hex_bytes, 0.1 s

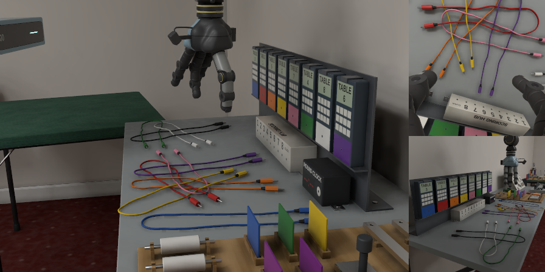R 7 209 1104, -2 100 4, -47 -5 88, 117, tips 0 -74 176, 30 125 156, 0 66 178, -30 125 156. Base. Camera 411, -1 27 96, 100 3 0

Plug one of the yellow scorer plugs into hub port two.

80B7F28918068147BD5808008208038008008008007D4803800800800800800800
